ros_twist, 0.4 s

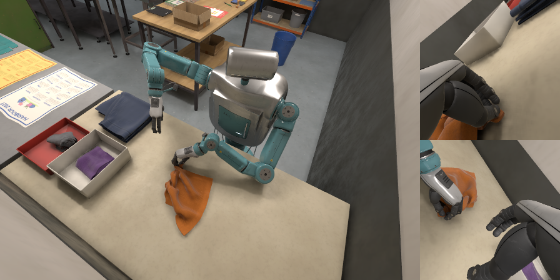R 484 -240 973, 3 2 -100, 85 53 4, 67, tips 15 6 124, 22 88 125, 4 88 126. L 523 -98 816, 20 -18 -96, -69 67 -27, 0, tips 14 -42 122, 21 -57 125, 4 -57 124. Base. Camera 907 268 1684, -54 -29 -79, -55 83 7

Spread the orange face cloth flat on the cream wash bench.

right_twist: {linear: {x: 0.000, y: 0.000, z: 0.000}, angular: {x: 0.00, y: 0.00, z: 0.00}}
right_gripper: {position: 0.068}
right_thumb: {thumb_x: 0.000, thumb_y: 0.000, thumb_z: 0.000}
right_index: {index_x: 0.000, index_y: 0.000, index_z: 0.000}
right_middle: {middle_x: 0.000, middle_y: 0.000, middle_z: 0.000}
left_twist: {linear: {x: -0.015, y: -0.032, z: 0.000}, angular: {x: 0.01, y: 0.02, z: -0.02}}
left_gripper: {position: 0.005}
left_thumb: {thumb_x: 0.000, thumb_y: 0.000, thumb_z: 0.000}
left_index: {index_x: 0.000, index_y: 0.000, index_z: 0.000}
left_middle: {middle_x: 0.000, middle_y: 0.000, middle_z: 0.000}
cmd_vel: {linear: {x: 0.000, y: 0.000}, angular: {z: 0.000}}
